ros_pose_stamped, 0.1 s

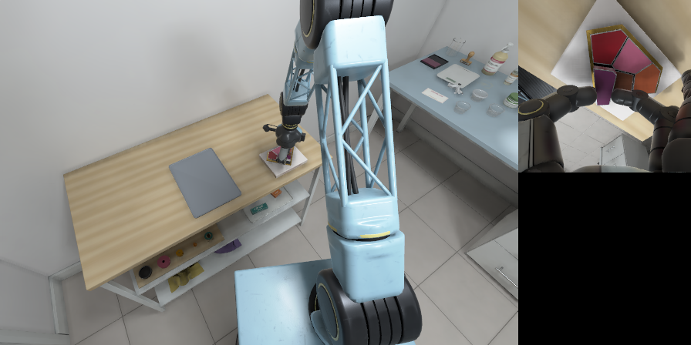R 676 -4 56, 0 0 -100, 88 -47 0, 18, tips 0 -23 158, 30 111 167, 0 19 160, -30 111 167. Camera 13 194 882, 58 -7 -81, -13 -99 0
pose: {position: {x: 0.6765, y: -0.0040, z: 0.0558}, orientation: {x: -0.857, y: -0.516, z: 0.002, w: 0.001}}
gripper: {position: 0.0183}
thumb: {thumb_x: 0.0000, thumb_y: -0.0226, thumb_z: 0.1581}
index: {index_x: 0.0303, index_y: 0.1114, index_z: 0.1670}
middle: {middle_x: 0.0000, middle_y: 0.0190, middle_z: 0.1602}
ring: {ring_x: -0.0303, ring_y: 0.1110, ring_z: 0.1673}

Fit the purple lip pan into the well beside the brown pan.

pose: {position: {x: 0.6746, y: -0.0037, z: 0.0526}, orientation: {x: -0.855, y: -0.519, z: 0.002, w: 0.001}}
gripper: {position: 0.0034}
thumb: {thumb_x: 0.0000, thumb_y: -0.0205, thumb_z: 0.1572}
index: {index_x: 0.0303, index_y: 0.1111, index_z: 0.1673}
middle: {middle_x: 0.0000, middle_y: 0.0168, middle_z: 0.1593}
ring: {ring_x: -0.0303, ring_y: 0.1115, ring_z: 0.1665}
